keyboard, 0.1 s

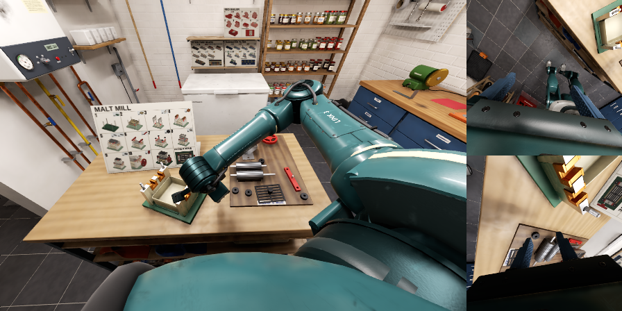R -57 435 314, 9 87 48, -69 -30 66, 47. L -372 190 2, 0 100 0, 85 0 53, 110. Base. Head -32 43. Camera 558, 0 68 73, 100 0 0

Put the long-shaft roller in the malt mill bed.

R> d17 f4 w13 i1 e5 j3
